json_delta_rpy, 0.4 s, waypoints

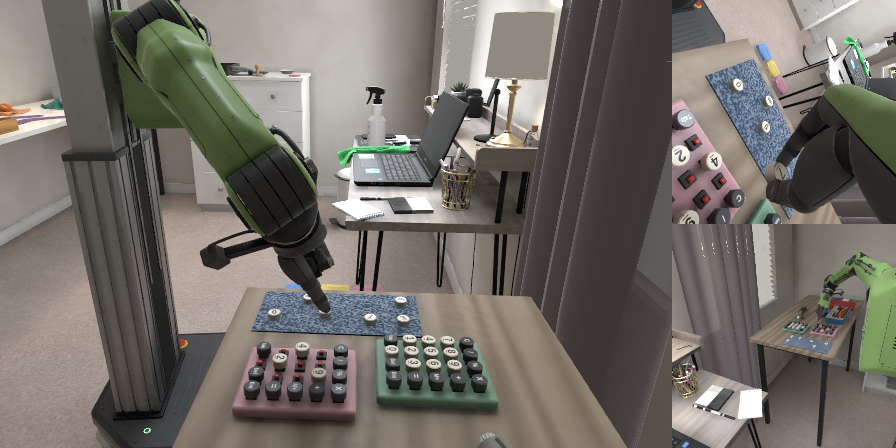R 356 -596 112, 40 5 -92, -14 99 0, 7, tips 15 32 124, 15 63 126, 7 45 64, -10 43 56. Base. Camera 336 -1141 434, 7 93 -37, 100 -7 1

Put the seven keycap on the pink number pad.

{"arm": {"position": {"x": -0.4, "y": 0.0, "z": -24.7}, "rotation": {"roll": 0.1, "pitch": 0.1, "yaw": 0.0}, "grip": 0.00, "thumb": {"thumb_x": 0.4, "thumb_y": 6.3, "thumb_z": -1.6}, "index": {"index_x": 0.9, "index_y": -6.7, "index_z": -1.8}, "middle": {"middle_x": 0.0, "middle_y": 0.1, "middle_z": 2.1}, "ring": {"ring_x": 0.0, "ring_y": -0.8, "ring_z": 2.0}}}
